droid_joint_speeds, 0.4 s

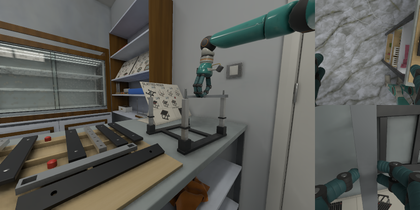R joints 86 113 -69 79 110 -90 -89, 394 -621 183, 8 2 -100, 19 98 4, 23, tips 0 -20 145, 12 20 146, -12 20 147. L joints 147 22 105 74 67 95 -155, 510 464 354, 26 0 -97, -1 -100 0, 126, tips 0 75 145, 12 -74 147, -12 -74 147. Torso joints 442. Base. Head -46 6. Camera 169 -66 185, 69 -71 -10, -72 -70 0

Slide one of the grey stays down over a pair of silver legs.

[-0.02, 0.07, -0.02, 0.07, 0.04, 0.11, -0.01, 0.94, 0.000, 0.000, 0.000, 0.000, 0.000, 0.000, 0.000, 0.000, 0.000, 0.00, 0.00, 0.00, 0.00, 0.00, 0.00, 0.00, 0.00, 0.000, 0.000, 0.000, 0.000, 0.000, 0.000, 0.000, 0.000, 0.000, 0.000, 0.000, 0.000, 0.000, 0.00, 0.00]
